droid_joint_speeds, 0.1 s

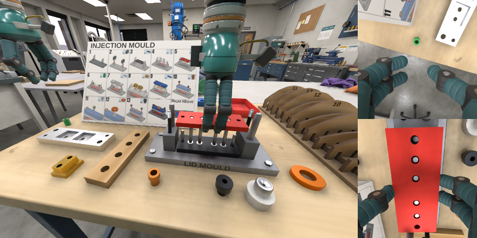R joints 88 35 -69 97 -95 93 77, 433 -21 951, 2 0 -100, -100 -3 -2, 50, tips 0 -35 145, 12 32 146, -12 32 146. L joints 76 78 -58 76 -87 96 -151, 501 460 1015, 0 1 -100, -97 -24 0, 24, tips 0 21 146, 12 -20 147, -12 -20 147. Torso joints 484. Base. Head 8 28. Camera 199 13 1068, 87 12 -47, 14 -99 0

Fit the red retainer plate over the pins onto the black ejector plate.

[-0.11, -0.04, -0.09, -0.02, -0.12, -0.11, -0.01, 0.72, 0.000, 0.000, 0.000, 0.000, 0.000, 0.000, 0.000, 0.000, 0.000, 0.00, 0.01, 0.00, 0.01, 0.00, 0.00, 0.00, 0.81, 0.000, 0.000, 0.000, 0.000, 0.000, 0.000, 0.000, 0.000, 0.000, 0.000, 0.000, 0.000, 0.00, 0.00, 0.00]
